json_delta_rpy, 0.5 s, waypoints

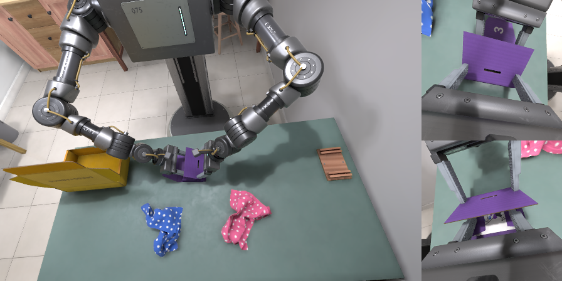R 515 31 30, 4 75 -66, 100 -6 0, 71. L 519 80 49, -3 -57 -82, -100 5 0, 100. Camera 819 200 813, -47 -9 -88, 3 99 -11

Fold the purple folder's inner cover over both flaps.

{"right": {"position": {"x": -2.2, "y": -28.8, "z": 25.9}, "rotation": {"roll": -0.7, "pitch": -0.2, "yaw": 0.1}}, "left": {"position": {"x": 0.2, "y": 0.1, "z": -1.2}, "rotation": {"roll": 0.0, "pitch": 0.1, "yaw": -0.1}}}
